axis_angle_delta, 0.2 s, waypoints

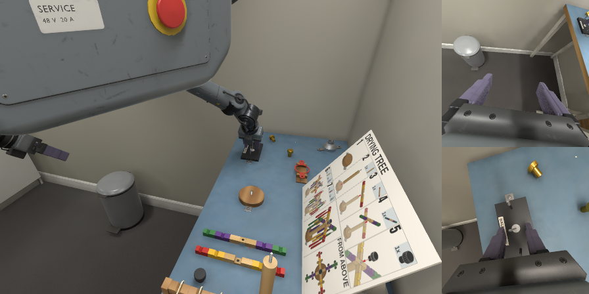R 222 -591 46, 21 -40 -89, -89 -46 0, 42. L 508 84 180, 13 -62 -77, -94 -33 11, 94. Camera -340 95 587, 64 -56 -53, -67 -74 -3

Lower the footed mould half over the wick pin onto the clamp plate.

right position: 0.0 0.0 0.0; gripper: 4.8
